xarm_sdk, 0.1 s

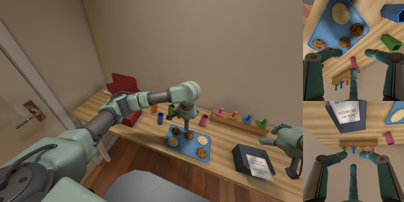R 503 -301 221, 64 -5 -77, 46 83 32, 36, tips 0 -26 146, 22 13 147, -23 13 147. L 542 20 133, 28 -11 -96, 28 96 -3, 61, tips 0 39 140, 33 -19 140, -33 -19 140. Base. Head 23 41. Camera 104 31 626, 69 30 -66, 39 -92 0
right.set_servo_cartesian([503.5, -301.0, 221.2, 157.2, 33.6, 138.0])
right.set_gripper_position(215)
right.move_thumb(0.0, -26.1, 146.5)
right.move_index(22.5, 12.9, 146.6)
right.move_middle(-22.5, 12.6, 146.9)
left.set_servo_cartesian([542.4, 19.9, 133.0, -178.4, 17.1, 164.2])
left.set_gripper_position(364)
left.move_thumb(0.0, 38.9, 140.2)
left.move_index(33.4, -18.8, 140.4)
left.move_middle(-33.2, -18.8, 140.2)
base.move(0.0, 0.0, 0.0)
head.move(23.0, 41.2)

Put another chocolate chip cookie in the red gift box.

right.set_servo_cartesian([503.7, -301.0, 221.4, 157.2, 33.6, 137.9])
right.set_gripper_position(217)
right.move_index(22.3, 12.8, 147.0)
right.move_middle(-22.8, 12.7, 147.0)
left.set_servo_cartesian([546.4, -15.4, 104.1, -179.6, 5.7, 156.7])
left.move_thumb(0.0, 38.2, 139.9)
left.move_index(33.6, -18.8, 140.4)
left.move_middle(-33.1, -18.0, 139.9)
base.move(-0.1, -0.1, 0.0)
